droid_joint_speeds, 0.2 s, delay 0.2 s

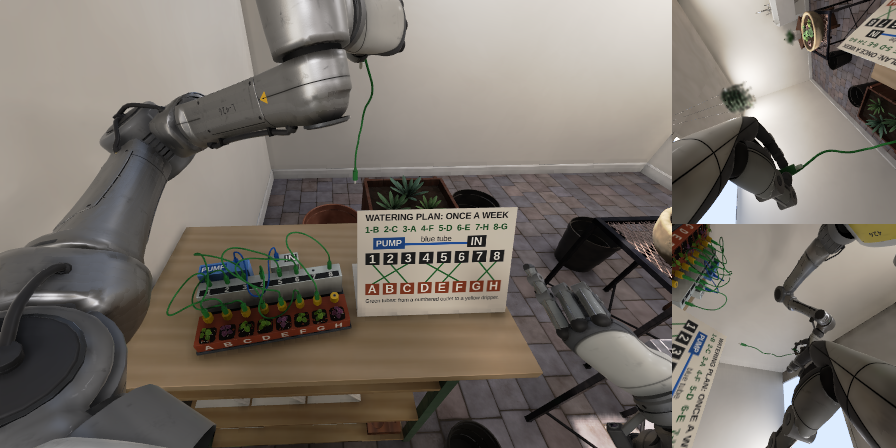R joints -6 37 -11 126 -54 22 31, 504 -180 354, 95 30 -2, -25 84 48, 74, tips 9 -10 133, 16 112 134, 7 47 80, -11 43 71. L joints 72 58 -38 136 29 -96 -5, 628 211 625, 78 54 -31, -59 80 -8, 0, tips 18 -39 122, 19 -61 124, 7 -49 67, -11 -47 60. Torso joints 810. Base. Head 24 42. Camera 131 34 715, 68 30 -67, 41 -91 0

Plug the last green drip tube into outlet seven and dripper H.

[0.00, 0.00, 0.00, 0.00, 0.00, 0.00, 0.00, 0.29, 0.000, 0.000, 0.000, 0.000, 0.000, 0.000, 0.000, 0.000, 0.000, 0.000, 0.000, 0.000, 0.00, 0.00, 0.00, 0.00, 0.00, 0.00, 0.00, 1.00, 0.000, 0.000, 0.000, 0.000, 0.000, 0.000, 0.000, 0.000, 0.000, 0.000, 0.000, 0.000, 0.000, 0.000, 0.000, 0.00, 0.00, 0.00]
